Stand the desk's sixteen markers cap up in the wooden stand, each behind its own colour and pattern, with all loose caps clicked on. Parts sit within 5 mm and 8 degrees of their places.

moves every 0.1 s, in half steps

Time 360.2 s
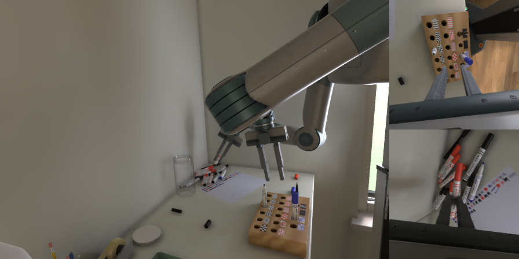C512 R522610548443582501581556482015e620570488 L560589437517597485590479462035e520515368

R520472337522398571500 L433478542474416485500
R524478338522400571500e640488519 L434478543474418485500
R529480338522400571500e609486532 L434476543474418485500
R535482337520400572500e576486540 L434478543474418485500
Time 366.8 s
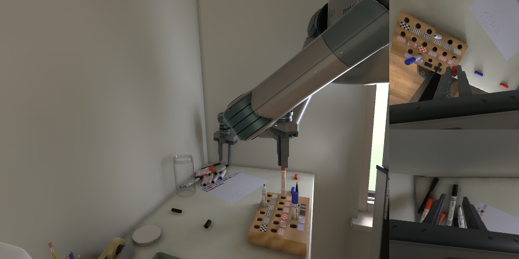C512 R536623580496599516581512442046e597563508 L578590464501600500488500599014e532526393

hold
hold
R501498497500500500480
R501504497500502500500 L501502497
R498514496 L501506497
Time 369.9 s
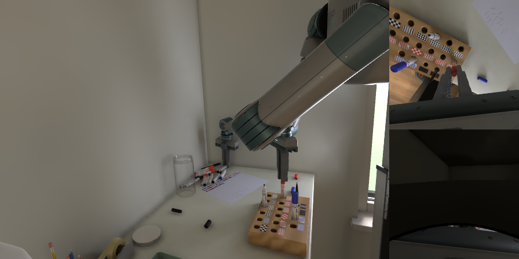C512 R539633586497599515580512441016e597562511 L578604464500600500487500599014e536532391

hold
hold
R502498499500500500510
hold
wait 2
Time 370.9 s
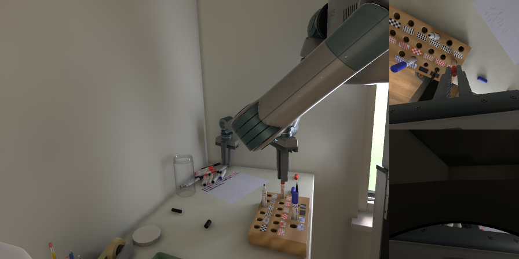C512 R539631585497599515580512441026e597562511 L578604464500600500487500599014e536532391

R482448462
R478450457
R480462463
R488476477
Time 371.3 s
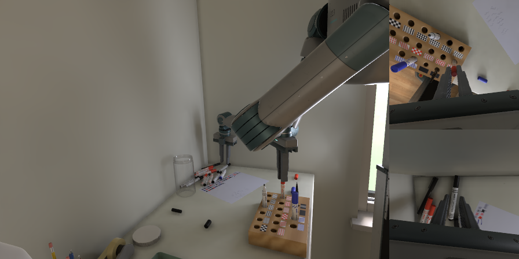C512 R535624579497599515580512441026e596563507 L578604464500600500487500599014e536532391

hold
hold
R501496497
hold
hold
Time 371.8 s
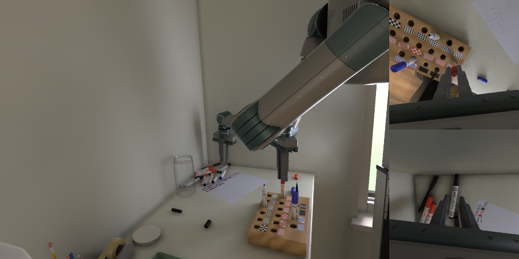C512 R535623579497599515580512441026e595563506 L578604464500600500487500599014e536532391

hold
R501506497
R502518499
R501530502
R502536504
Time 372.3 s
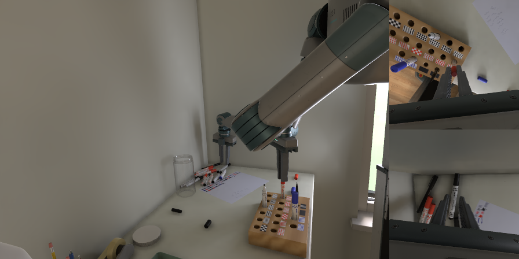C512 R535626579497599515580512441026e595563506 L578604464500600500487500599014e536532391

R502536504
R500534504
R501528502
R501520502
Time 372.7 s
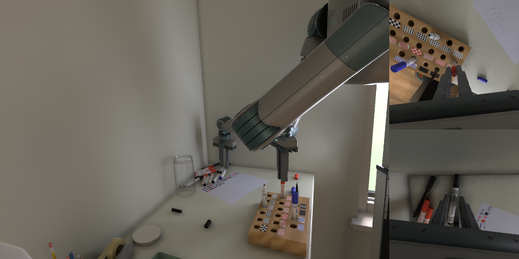C512 R535631580497599515580511441026e595563507 L578604464500600500487500599014e536532391

hold
R502504499
hold
hold
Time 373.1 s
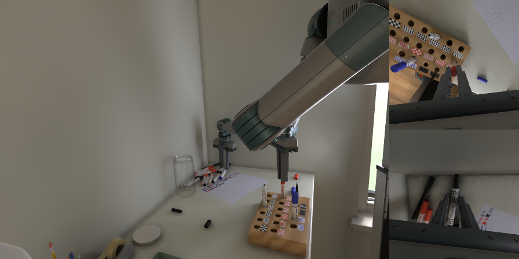C512 R535633580497599515580512441026e595562507 L578604464500600500487500599014e536532391

hold
R501498497500500500483 L501500497500500500519
hold
hold
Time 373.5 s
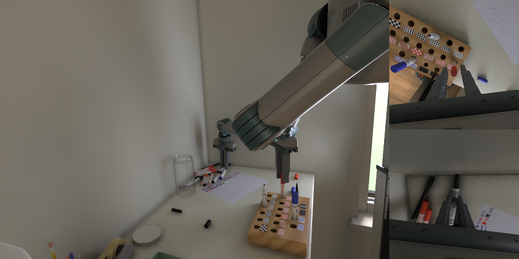C512 R535633580497599515580512441015e595562507 L578604464500600500487500599033e536532391

hold
R499494498 L502496499
R497482493e503500501 L502480499e490486507
R493466483501500502500 L499462498502502499500
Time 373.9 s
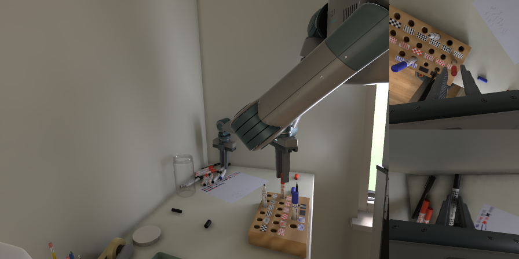C512 R534632580497599515580512441015e595562507 L578603464500600500487500599033e536532391

R488442462502492506500 L488438497503504497500
R482424436502478510500 L471426493507506491500
R477414401503454523500 L447426488512512482500
R477414369503430533500 L428436483518516475500
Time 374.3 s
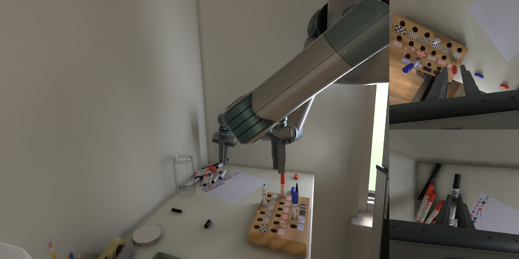C512 R531621570488598516586518452015e598565502 L573592464506600504491497600033e531527388

R477416344505410543500e623534432 L412444481521520472500
R480416330506396550500 L404448480522520471500
R482420321505390552500 L401450481524522470500
R485422315506386554500 L401452481524522470500
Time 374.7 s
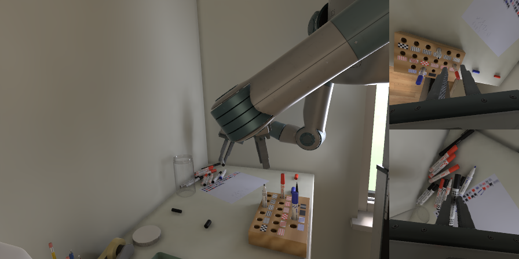C512 R528609545458591505591541502015e618570492 L558585461523596513501486599033e523520372

R485426311504384555500 L401452481525522468500
R488426307505384557500 L398450480525522468500
R491426306505384557500 L399450478525520468500
R495424304505384557500e568490543 L399448478523522468500
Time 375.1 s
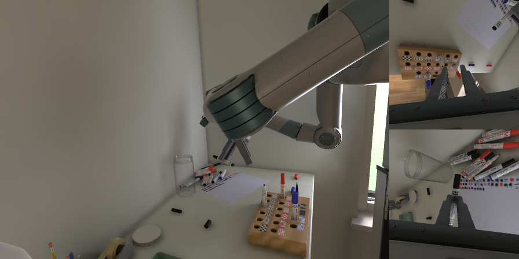C512 R525598516440576476559563551015e636569493 L543577458541589522508473596033e520515359

R499424303505382557500e540490553 L401448477524522470500
R502424301505380557500e510490559 L400448479524522470500
R506426300505380557500e479492563 L399448478524522470500
R511426302505380557500e450494562 L401448477523522468500
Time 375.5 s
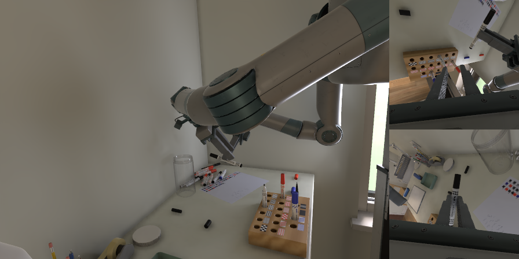C512 R525587486446561441498569573015e641568500 L527569454558577526514459590033e519512357

R513430312504384555500e426496555 L403448476523522468500
R516434328505392552500e407496546 L408452478524520470500
R515450367502414540500e413496530 L433466485520518476500
R512464410501440528500 L466486493516514480500
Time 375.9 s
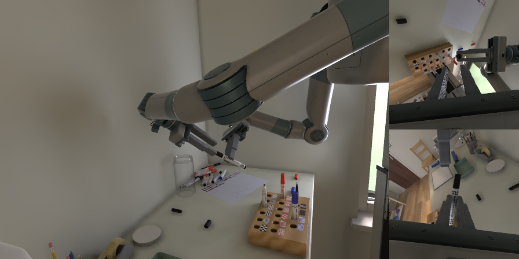C512 R527578461471551419444559558015e629567507 L513563452572564528515446583033e517509365

R509480450500466515500 L509512505
L541532515
L553538517502502499500
L547534515
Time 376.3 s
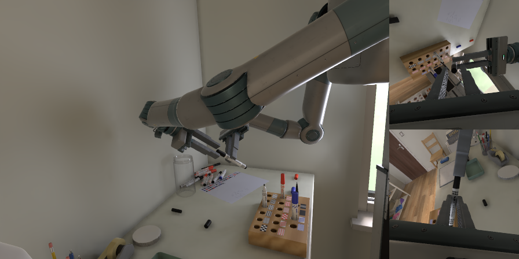C512 R527576456477550417436557552015e625567509 L517567454575560527516443581033e519512369

L532522508
hold
hold
hold
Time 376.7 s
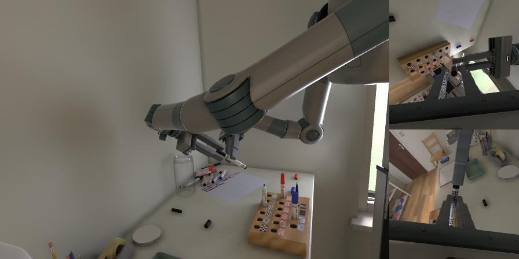C512 R527576456477550417436557552015e625567509 L520569455575560528516443581033e520515369

hold
L502498499500500500476
hold
hold
hold
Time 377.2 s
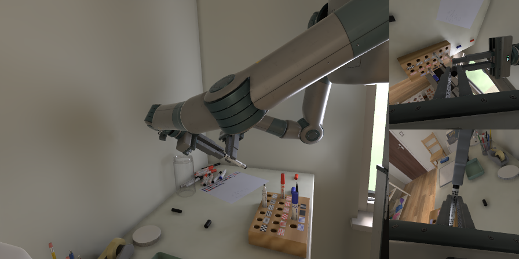C512 R527576457477550417436557552015e625567509 L520569455575560527516443581015e520515369

hold
hold
R503498497500500500531 L503498497
hold
hold
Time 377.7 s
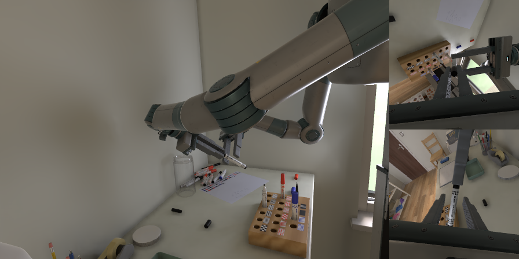C512 R527576456477550417436557552046e625567509 L520569455575560527516443581015e520515369

hold
R503494507 L498494494
R507488521500502500500 L490490487501504502500
R509488546500512496500 L490484476504514509500
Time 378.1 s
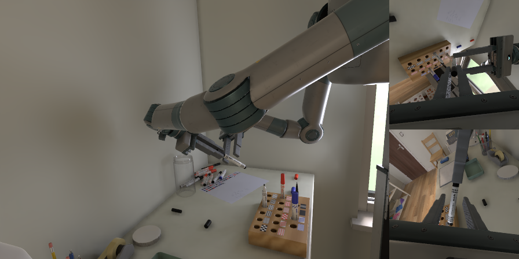C512 R528575458476550417436557552046e625567509 L519569454575560527516443581015e520514369

R509496577501528487500 L502480469509530520500
R502516601501550476500e555498507 L527480462513548536500e484466477
R494542620500574465500e569502484 L554484464516564548500e483466470
R490564630501590456500e572506459 L572488465519574555500e483466470
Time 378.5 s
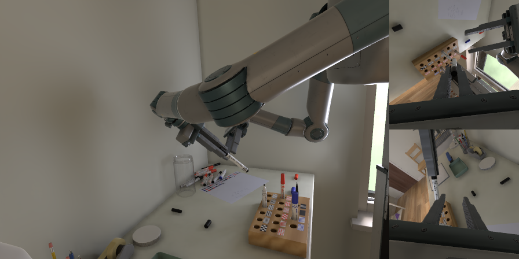C512 R527578474462554425461564566046e632566511 L523566449568572513546444569015e518510365

R488578635501600452500e563508443 L582490467521580559500e485470476
R490584641500604450500e545510431 L583490469522584558500e488470481
R493588647500606450500e525512426 L582490474523584560500
R497588651498608449500e503512425 L581488476522584558500
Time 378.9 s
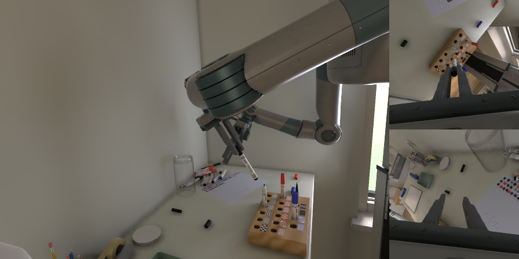C512 R526591495444567451517567572046e641568502 L535565444543590498585460534015e515505362

R504588657495610448500e481512430 L582488478523584560500
R509586664493610449500e458512437 L578490480522582556500
R514586666491612449500 L575498483521576554500
R516582665491610449500 L562522487516564543500
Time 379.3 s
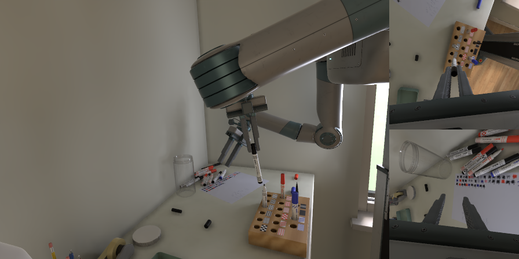C512 R527605521445581481570557543046e637569493 L547565442511599497599489490015e514501363

R517578662491610447500 L544556492511544532500
R518568660491606449500 L528590495505526517500
R518558655491604449500 L514614496503512507500
R517544636492592456500 L506612498
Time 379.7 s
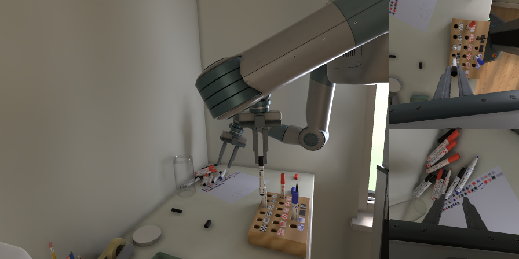C512 R529616545464593502593536493046e621570491 L551578441501600499597499474015e516507364

R514532609493574464500 L503596497
R510518574496552476500 L503568497
R507508543
R503500518501514493500 L503516497501500502500
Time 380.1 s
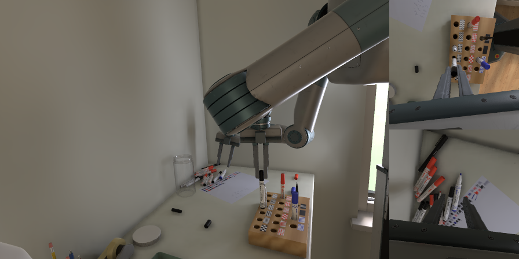C512 R531619557478597507591523466046e608568495 L551589441501600500597499474015e520514363

hold
hold
hold
hold
L502498499
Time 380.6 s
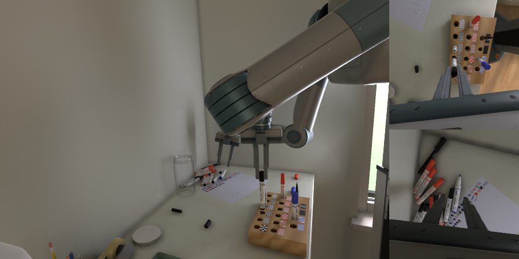C512 R531619558479597508591522465046e607568495 L551589441500600500597500474015e520514363

R501500497500500500460
R499508498500500500460 L503500501
R497520499500500500465 L503504501
R494534501 L501508502
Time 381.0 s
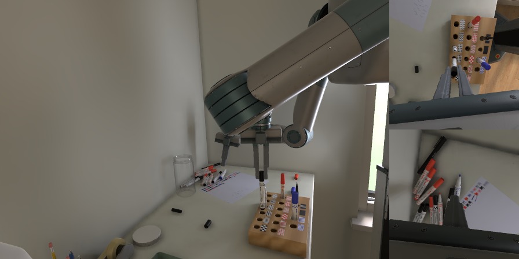C512 R531621558479598508591522465000e607568495 L551589441500600500597500474015e520515363

R490544502 L501512502
R490544502 L502514499
R494538501 L502514499
R501528497 L501514497
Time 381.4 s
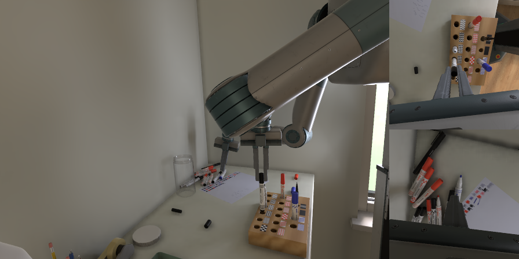C512 R529628558479598508591522465000e606567496 L551592442500600500597500474015e520516363

R507518497 L501518497
R515510494 L501530497
R522506491 L501544497
R528508488 L502552499
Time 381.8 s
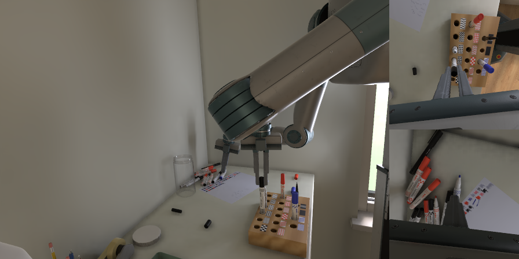C512 R530630558479597508591522465000e607568495 L551596441500600500597500474015e522518363

R529508487 L502552499
R529508487 L502538499
R529506487 L502522499
R526496489
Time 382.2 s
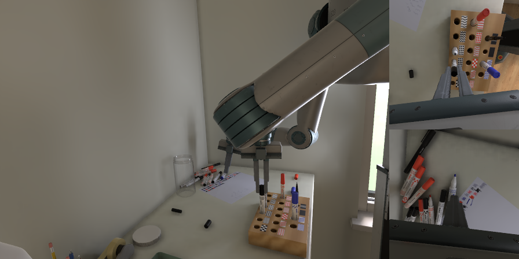C512 R534631556479597508591522465000e611569493 L551603442500600500597500474015e524521363

R519478488
R502462473492498497500
R483454455484498494500
R469458443478498490500
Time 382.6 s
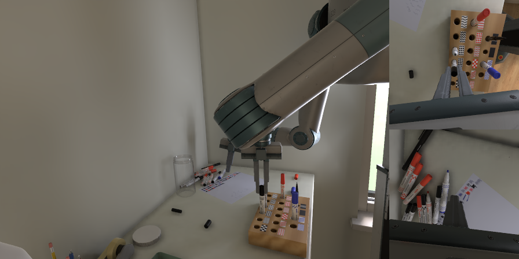C512 R536627553480598505592520465000e611569492 L551603442500600500597500474015e524521363

R467470442478498490500
R476482458483498492500
R487490475
hold
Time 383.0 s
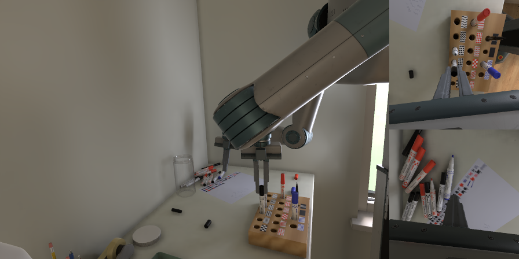C512 R531623546485599495593513464000e604567492 L551603442500600500597500474015e524521363

hold
hold
hold
R499486503500504500540
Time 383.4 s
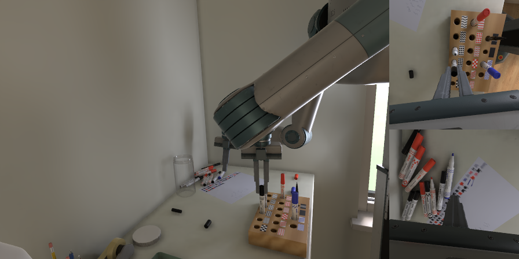C512 R531623545485599495593512465000e603567492 L551603442500600500597500474015e524521363

R495474513501512497540
R483466542502536495534
R469468574503562492500
R455486604507588491500
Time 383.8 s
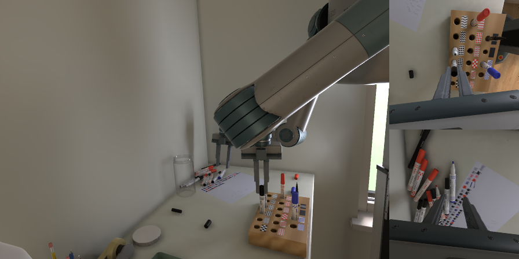C512 R528619552487599498584510447046e598566493 L551603442500600500597500474015e524521363

R448506618509598490500e392456542
R454522606511588491500
R467528581513566495500
R482522549512540497500
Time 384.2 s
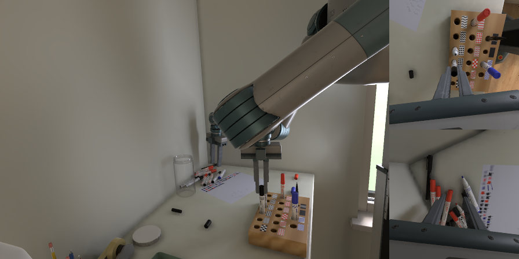C512 R521622568493599508553510416046e583560499 L551603442500600500597500474015e524521363

hold
hold
hold
hold
